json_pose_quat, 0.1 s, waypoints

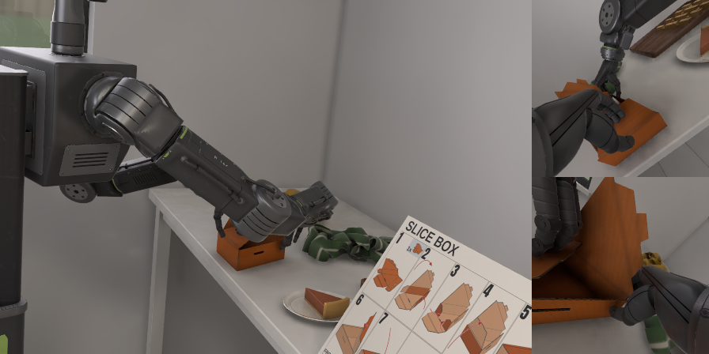R 596 -97 900, -6 24 -97, 50 85 18, 16, tips 13 28 104, 17 57 105, 3 56 104, -11 53 102, -23 55 92. L 464 -59 938, 7 -14 -99, -93 35 -12, 31, tips 12 -17 104, 17 -61 105, 3 -60 105, -11 -62 102, -24 -64 92. Base. Camera -618 -1321 1469, 66 71 -23, 74 -66 10
{"right": {"position": [0.596, -0.097, 0.900], "rotation": [0.060, -0.254, -0.959, -0.109], "gripper": 0.016, "thumb": [0.013, 0.028, 0.104], "index": [0.017, 0.057, 0.105], "middle": [0.003, 0.056, 0.104], "ring": [-0.011, 0.053, 0.102], "little": [-0.023, 0.055, 0.092]}, "left": {"position": [0.464, -0.059, 0.938], "rotation": [0.011, 0.564, -0.822, 0.079], "gripper": 0.031, "thumb": [0.012, -0.017, 0.104], "index": [0.017, -0.061, 0.105], "middle": [0.003, -0.060, 0.105], "ring": [-0.011, -0.062, 0.102], "little": [-0.024, -0.064, 0.092]}, "base": [0.000, 0.000, 0.000]}

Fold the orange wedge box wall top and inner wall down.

{"right": {"position": [0.596, -0.098, 0.899], "rotation": [0.059, -0.253, -0.959, -0.109], "gripper": 0.001, "thumb": [0.014, 0.035, 0.102], "index": [0.017, 0.049, 0.103], "middle": [0.003, 0.052, 0.103]}, "left": {"position": [0.470, -0.061, 0.928], "rotation": [0.023, 0.566, -0.822, 0.063], "gripper": 0.032, "index": [0.017, -0.060, 0.105], "middle": [0.003, -0.063, 0.106], "little": [-0.023, -0.064, 0.092]}}
